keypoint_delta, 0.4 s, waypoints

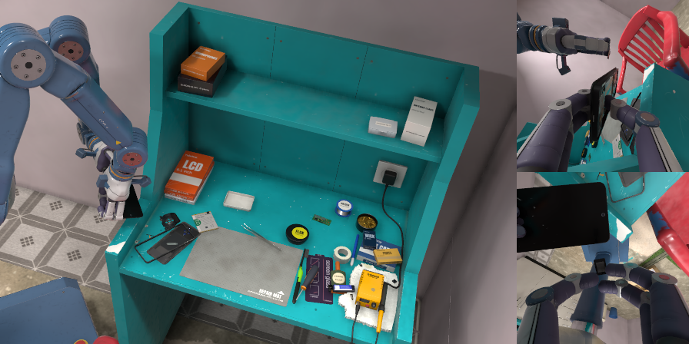R -299 1045 969, -36 93 3, 40 18 -90, 3, tips 0 -14 130, 12 11 132, -12 1 130. L -285 1063 1097, 51 1 -86, -33 93 -18, 0, tips 0 7 145, 12 -6 146, -12 -6 146. Camera 1218, 6 67 74, 100 -8 0

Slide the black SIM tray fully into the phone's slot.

R497520516486493495479491502t500504498i500494497m500501500 L501500500499500500499500500t500482491i500516492m500515493
